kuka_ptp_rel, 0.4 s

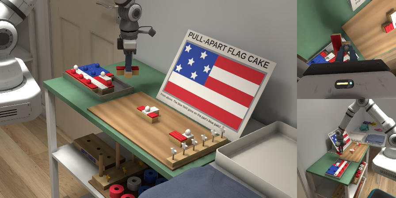R joints -14 40 107 0 33 33, 564 126 123, 0 0 -100, -33 -95 0, 17. Torso joints 583. Base. Camera -118 -1354 803, 42 79 -45, 89 -44 5

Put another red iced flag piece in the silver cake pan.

PTP_REL {A1 -6.11, A2 0.12, A3 0.76, A4 -0.30, A5 -0.78, A6 43.50}
GRIP(0.0)
